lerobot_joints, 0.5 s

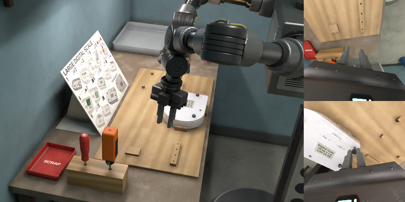R joints 96 6 -109 98 -71 3 -48, 485 -53 100, 1 0 -100, 76 -65 1, 14. L joints 122 48 -128 121 -74 6 -135, 457 383 199, 5 13 -99, -93 37 0, 30. Torso joints 784. Base. Camera 311 1420 936, 16 -83 -53, -98 -21 5
{"right_j1.pos": 95.9, "right_j2.pos": 6.5, "right_j3.pos": -108.7, "right_j4.pos": 98.1, "right_j5.pos": -71.4, "right_j6.pos": 2.9, "right_j7.pos": -48.0, "right_grip.pos": 12, "left_j1.pos": 122.5, "left_j2.pos": 47.9, "left_j3.pos": -128.1, "left_j4.pos": 120.7, "left_j5.pos": -74.1, "left_j6.pos": 6.3, "left_j7.pos": -134.6, "left_grip.pos": 27, "t1.pos": 783.7, "forward.pos": 0.0, "left.pos": 0.0, "turn_left.pos": 0.0}

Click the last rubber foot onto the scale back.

{"right_j1.pos": 94.1, "right_j2.pos": 6.6, "right_j3.pos": -109.5, "right_j4.pos": 102.8, "right_j5.pos": -70.7, "right_j6.pos": -0.1, "right_j7.pos": -43.6, "right_grip.pos": 0, "left_j1.pos": 122.1, "left_j2.pos": 47.9, "left_j3.pos": -128.2, "left_j4.pos": 120.7, "left_j5.pos": -74.0, "left_j6.pos": 5.9, "left_j7.pos": -134.5, "left_grip.pos": 27, "t1.pos": 786.2, "forward.pos": 0.0, "left.pos": 0.0, "turn_left.pos": 0.0}
